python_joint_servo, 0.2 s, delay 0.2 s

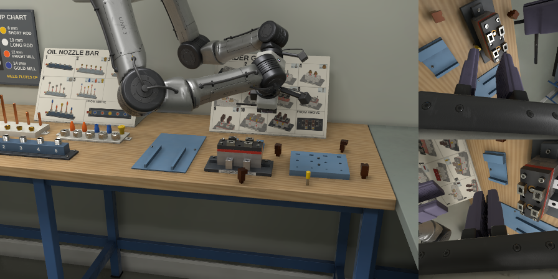R joints 15 19 -33 96 61 -74 33, 439 -51 196, 0 69 -72, -3 -72 -69, 5. L joints 13 11 -26 103 44 -93 7, 432 53 225, 0 -54 -84, -47 -74 47, 26. Torso joints 603. Base. Camera 500 -1310 573, -17 92 -36, 98 18 0
right.servo_j([0.268, 0.338, -0.584, 1.680, 1.071, -1.285, 0.579])
right.gripper.move(0.005)
left.servo_j([0.230, 0.187, -0.445, 1.803, 0.774, -1.623, 0.114])
left.gripper.move(0.026)
torso.move(0.603)
base.move(0.000, 0.000, 0.000)

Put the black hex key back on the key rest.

right.servo_j([0.278, 0.334, -0.580, 1.662, 1.095, -1.277, 0.537])
right.gripper.move(0.000)
left.servo_j([0.087, 0.006, -0.347, 1.902, 0.748, -1.633, 0.493])
